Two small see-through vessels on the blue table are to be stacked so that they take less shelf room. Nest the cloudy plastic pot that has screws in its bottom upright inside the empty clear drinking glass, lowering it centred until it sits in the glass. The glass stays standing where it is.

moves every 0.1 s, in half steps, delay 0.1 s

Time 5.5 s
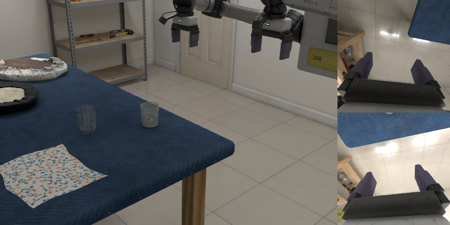C524 R515597633500600500435500576094e551570704 L577582538500600500435500576094e640548487

hold
B504500501
B515500504
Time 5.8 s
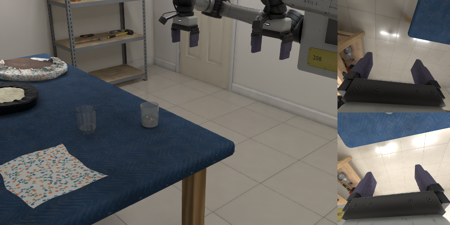C524 R515597633500600500435500576094e551570704 L577582538500600500435500576094e640548487

B530500508
B544500512
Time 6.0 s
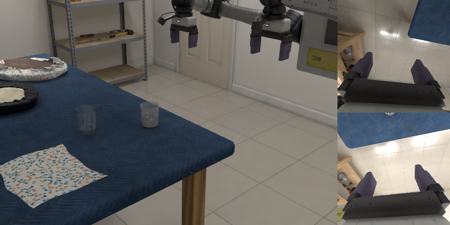C524 R512597629500600500434500575094e546570699 L574583534500600500434500576094e637548483

B554499516
B560499517
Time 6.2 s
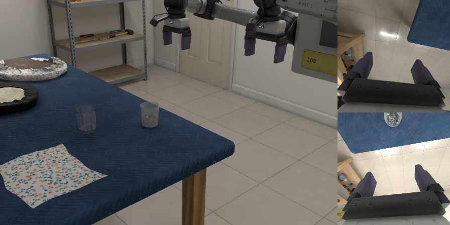C524 R505597621500600500433500574094e541570695 L569582527500600500433500574094e635548479

B562498518
B560497517
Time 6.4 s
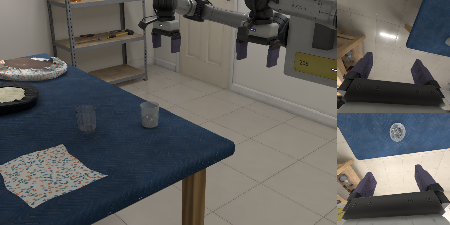C524 R494597608500600500431500573094e529570684 L561582516500600500431500573094e628548471

B554497516
B544497512
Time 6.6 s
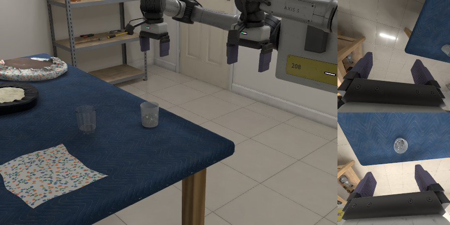C524 R484597596500600500429500571094e517570672 L553582505500600500430500571094e621548462

B531497509
B516498505
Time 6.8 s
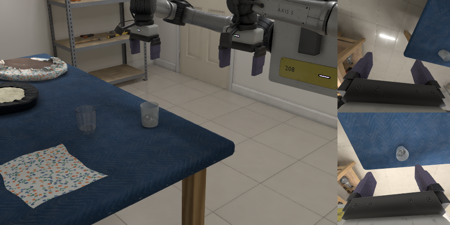C524 R476597586500600500428500570094e505570661 L547582497500600500428500570094e614548453

hold
hold
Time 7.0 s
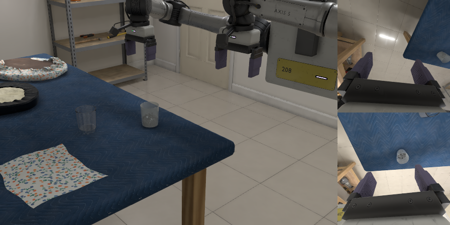C524 R474597585500600500428500569094e504570659 L546582496500600500428500569094e614548452

hold
hold
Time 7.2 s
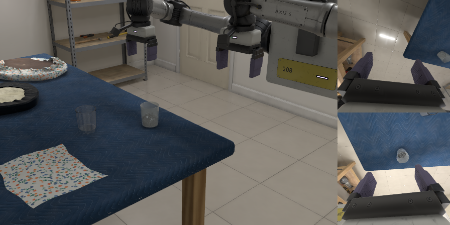C524 R476597586500600500428500569094e504570660 L547583497500600500428500569094e614548452

hold
hold
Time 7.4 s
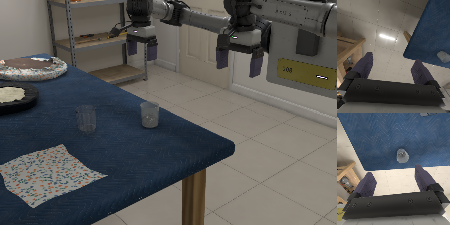C524 R475597586500600500428500569094e504570660 L546582497500600500428500569094e614548453

hold
R502520505
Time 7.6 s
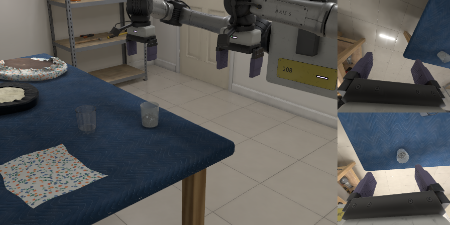C524 R475597586500600500428500569094e504570660 L546582497500600500428500569094e614548452

R502544513
R505574521
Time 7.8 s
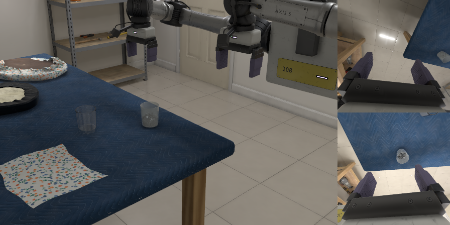C524 R475600586500600500428500569094e504571660 L546582497500600500428500569094e614548452

R503592527
R505604532
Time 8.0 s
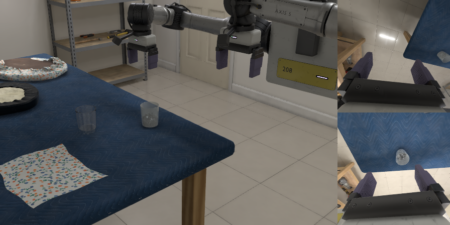C524 R476608589500600500428500569094e505575662 L546582497500600500428500569094e614548452

R506608535
R506608542e532540538
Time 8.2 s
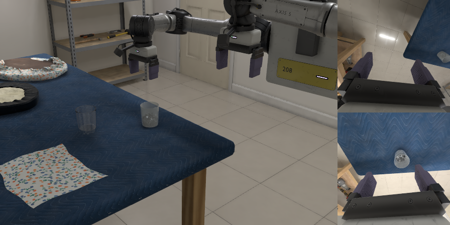C524 R476619592500600500428500569094e508581666 L546582497500600500428500569094e614548452

R506602547e534528537
R506588547e535524535
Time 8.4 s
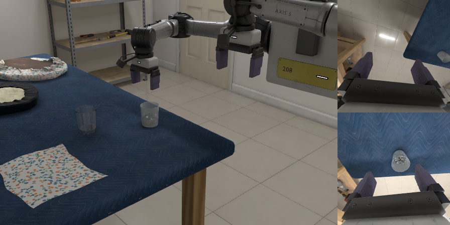C524 R477630597500600500428500569094e511586669 L546582497500600500428500569094e614548452

R506572542e529516527
R506550531e522508521
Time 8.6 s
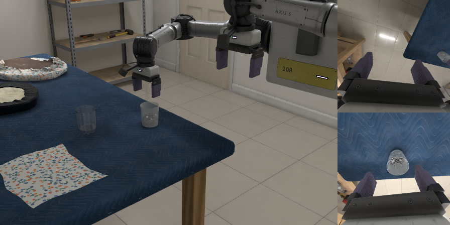C524 R478641602500600500428500569094e516589674 L546582497500600500428500569094e614548452

R504534523e516510513
R502518513e512508511
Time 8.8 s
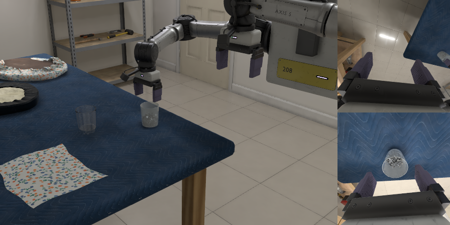C524 R479644605500600500428500569094e517589675 L546582497500600500428500569094e614548452

R501510507
hold
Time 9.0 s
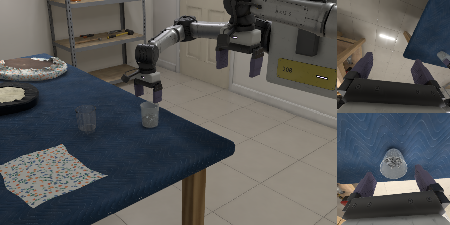C524 R479646606500600500428500569094e519590676 L546582497500600500428500569094e614548452

hold
R500500500
hold
R500504500500500500497
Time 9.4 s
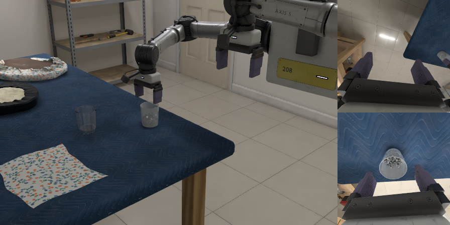C524 R479646606500600500428500569094e519590676 L546582497500600500428500569094e614548452

R503518499
R506536501e496490498
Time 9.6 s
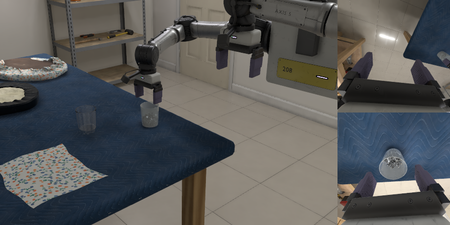C524 R479647606500600500428500569094e519590676 L546582497500600500428500569094e614548452

R504544500e493486496
R502540501500500500497e493488496
